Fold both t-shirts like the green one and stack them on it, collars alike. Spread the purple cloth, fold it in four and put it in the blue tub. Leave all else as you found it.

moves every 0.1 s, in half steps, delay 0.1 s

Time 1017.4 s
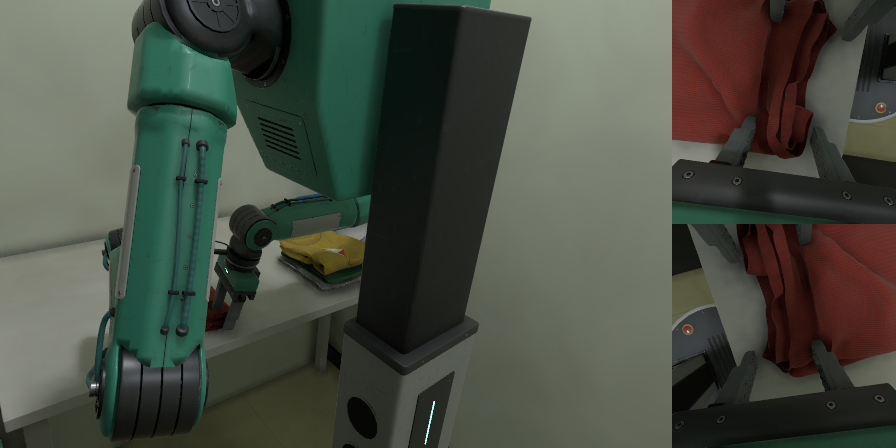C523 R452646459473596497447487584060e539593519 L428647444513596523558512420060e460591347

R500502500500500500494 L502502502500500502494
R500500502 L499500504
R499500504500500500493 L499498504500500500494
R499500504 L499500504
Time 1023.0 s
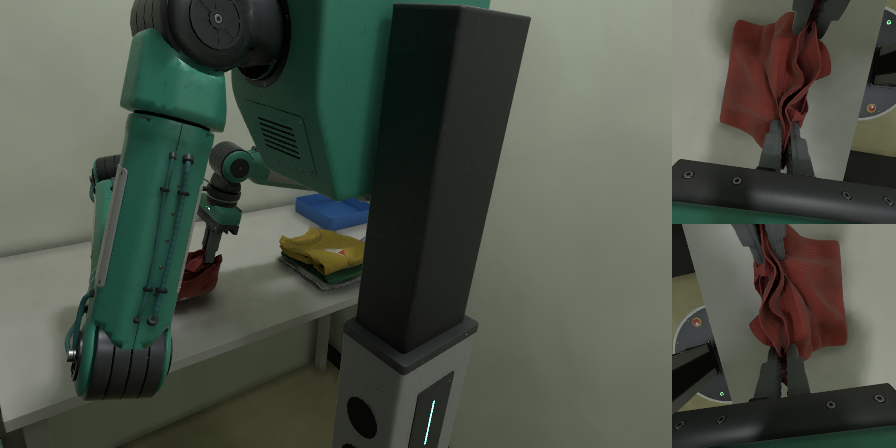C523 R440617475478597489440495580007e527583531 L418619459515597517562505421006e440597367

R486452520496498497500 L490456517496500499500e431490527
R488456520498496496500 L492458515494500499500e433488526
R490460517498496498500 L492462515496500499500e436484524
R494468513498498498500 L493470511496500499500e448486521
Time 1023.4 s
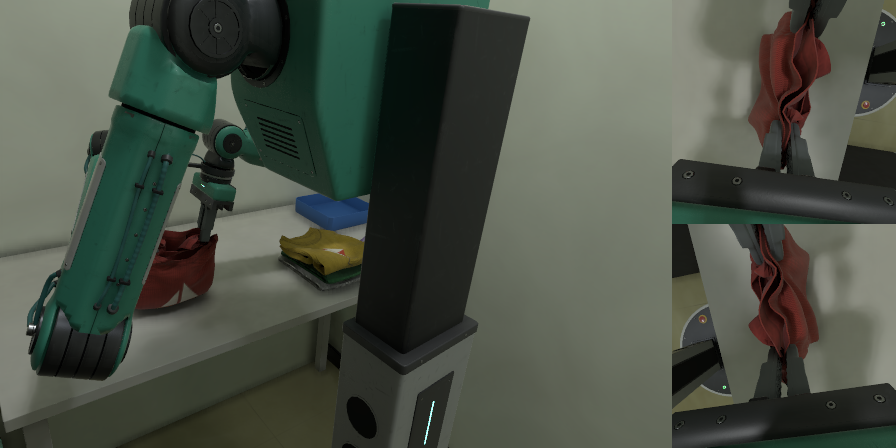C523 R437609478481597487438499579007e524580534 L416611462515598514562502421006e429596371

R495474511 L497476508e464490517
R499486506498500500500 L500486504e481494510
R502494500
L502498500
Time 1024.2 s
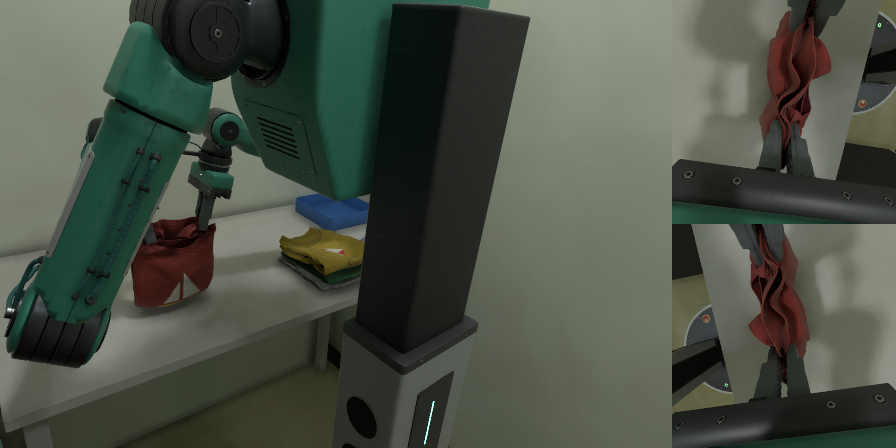C523 R436605480481597485438500579007e522578536 L415607464516598513562500421006e421593374

R502496500 L502496500
R502488500e497484504 L502488500e498490502
R502474500e499470504 L502474500e500474502
R504460500e498458502 L504460500e498462502
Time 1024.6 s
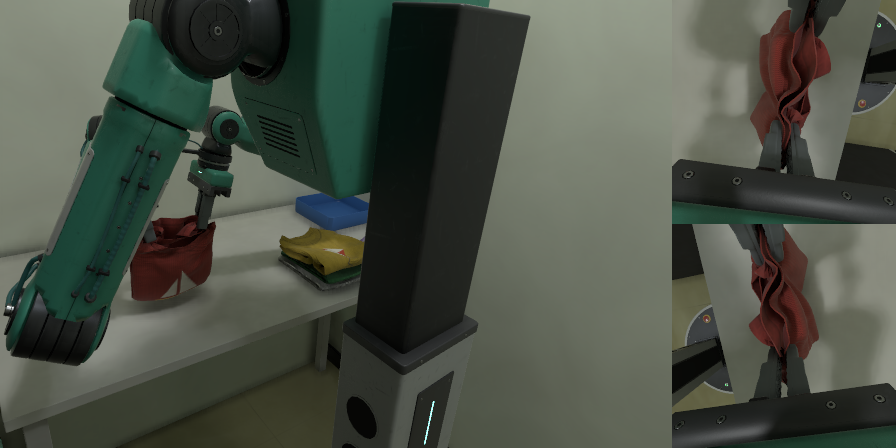C523 R436602480481597485438500579007e522575536 L415604464516598513562500421006e421591374

R504450500e496456502 L504448498e497458504
R504446500e494456503 L502444498e495458507
R502452500e496458500 L502452500e497460504
R502458500e498460500 L504460500e498460502
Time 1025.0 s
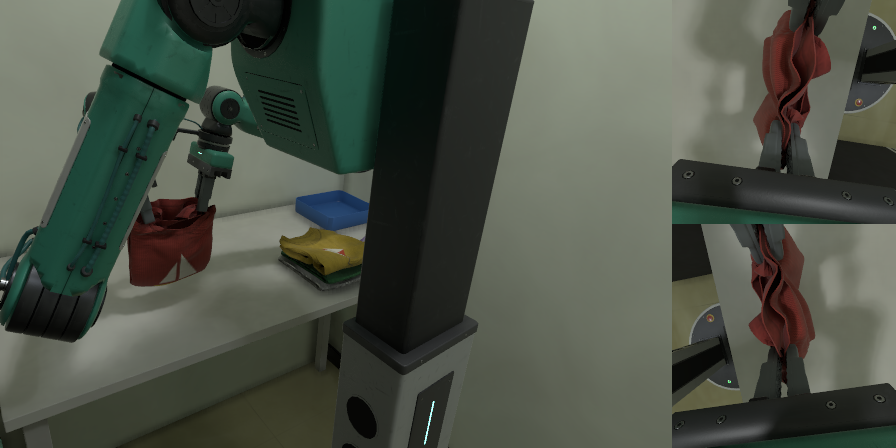C523 R436591480481597485438500579007e521566536 L415594464516598513562500421006e420582375

R502460500e500460500 L504462500e500460502
R502460500e500458500 L502460500e500460502
R502460500e500458500 L502460500e500460502
R504458500e500458500 L502458500e498458502
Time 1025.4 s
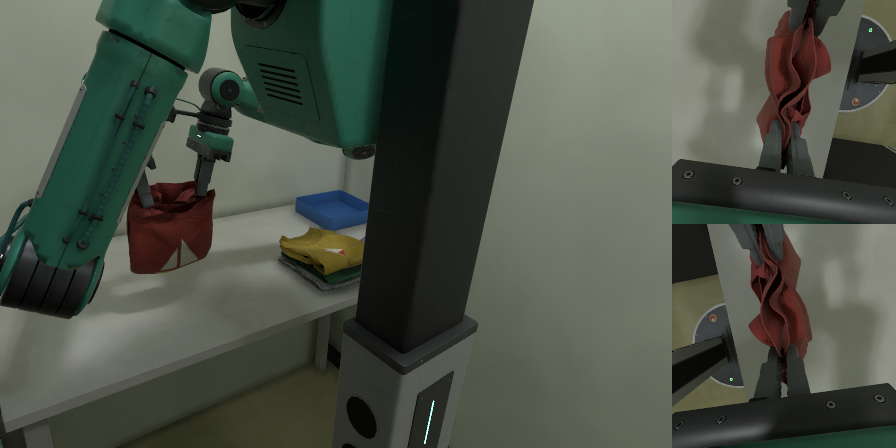C523 R436584480481597485438500579007e521559536 L415586464516598513562500421006e421575375

R504462500e502460500 L504462500e500458500
R502472500e504464498 L504470500e504460498
R502486500 Le504478498
hold
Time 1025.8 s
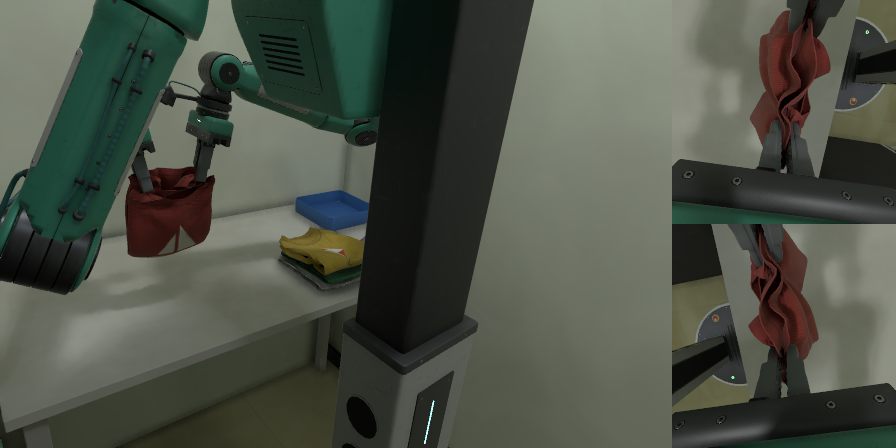C523 R436577480481597485438500579007e522551536 L415579464516598513562500421006e421566374

L502498500
hold
hold
hold
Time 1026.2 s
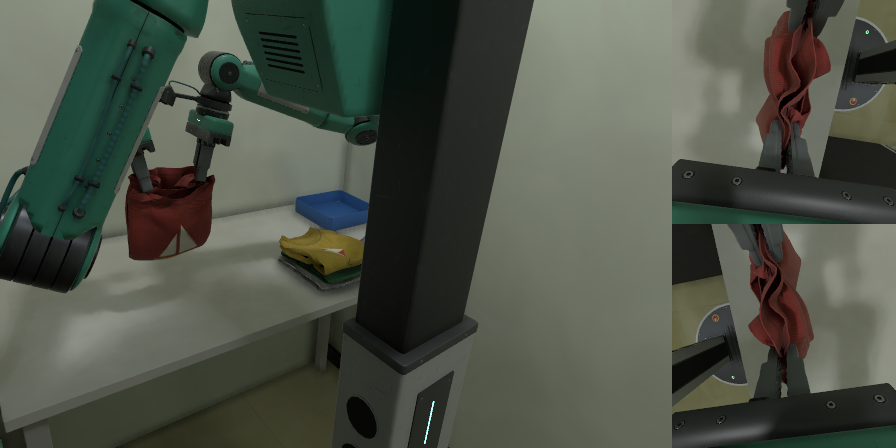C523 R436577480481597485438500579007e522550536 L415580464516598513562500421006e421566374

hold
R504498500
hold
hold
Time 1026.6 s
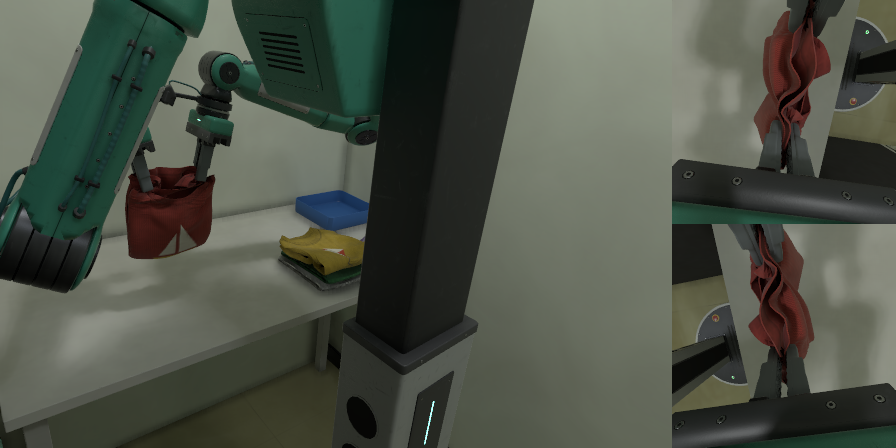C523 R436577480481597485438500579007e522550536 L415580464516598513562500421006e421566374

hold
hold
hold
hold
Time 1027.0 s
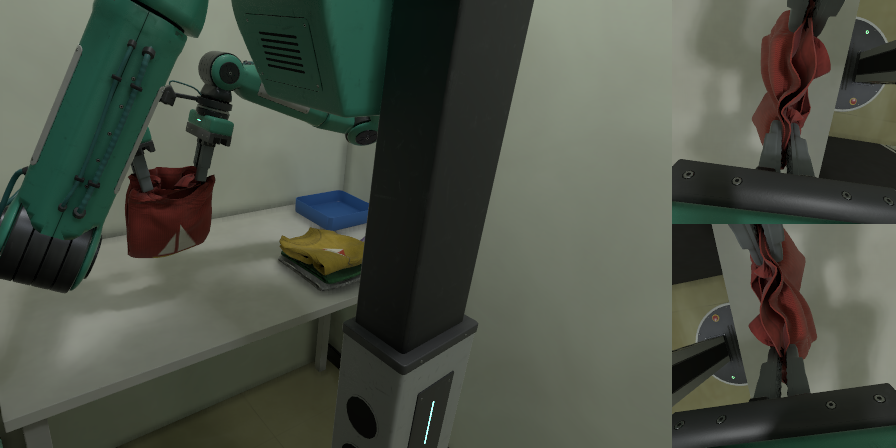C523 R436577480481597485438500579007e522550536 L415580464516598513562500421006e421566374

hold
hold
hold
hold
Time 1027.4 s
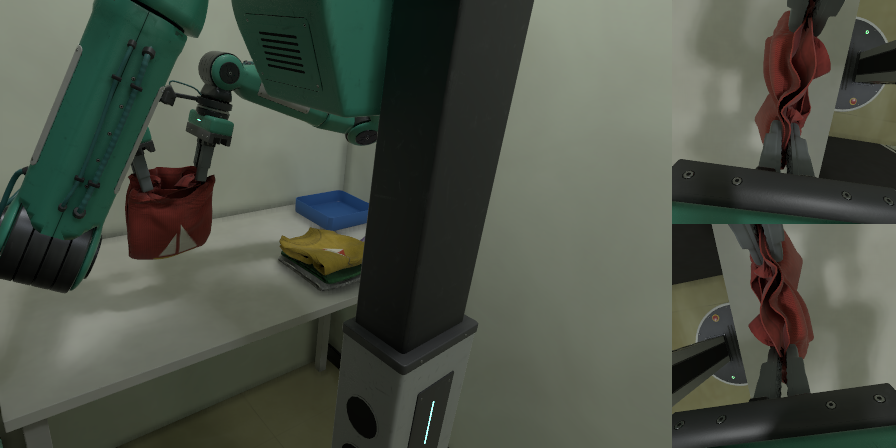C523 R436577480481597485438500579007e522550536 L415580464516598513562500421006e421566374

hold
hold
hold
hold
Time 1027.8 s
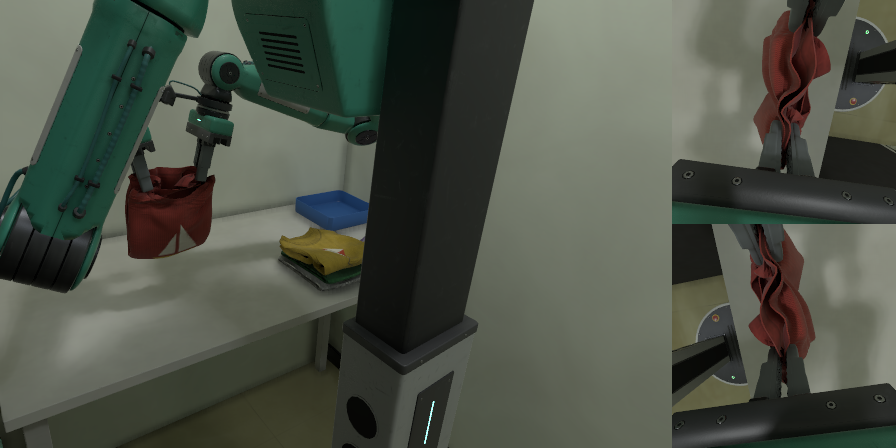C523 R436577480481597485438500579007e522550536 L415580464516598513562500421006e421566374

hold
hold
hold
hold
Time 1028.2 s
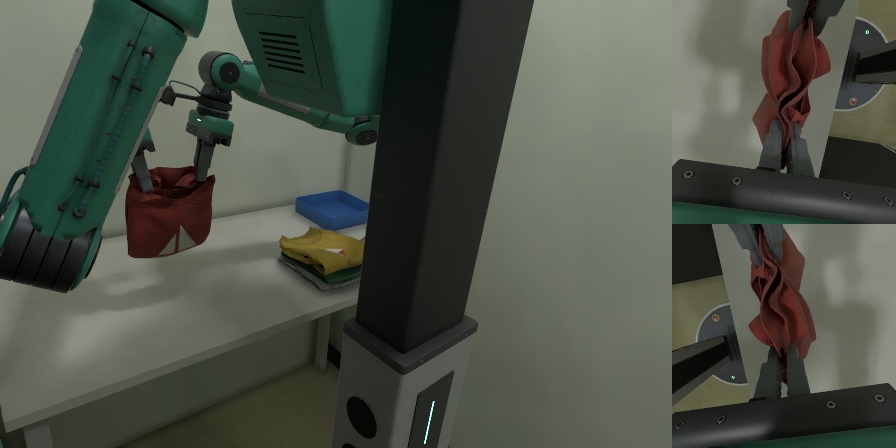C523 R436577480481597485438500579007e522550536 L415580464516598513562500421006e421566374

hold
hold
hold
B500500494
B499499481
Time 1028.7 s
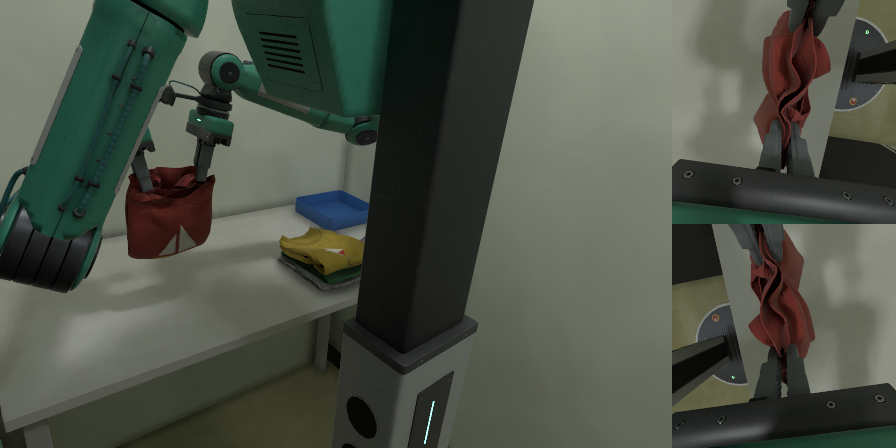C523 R436577480481597485438500579007e522550536 L415580464516598513562500421006e421566375

B498498464
B497497450
B497497439
B497497434
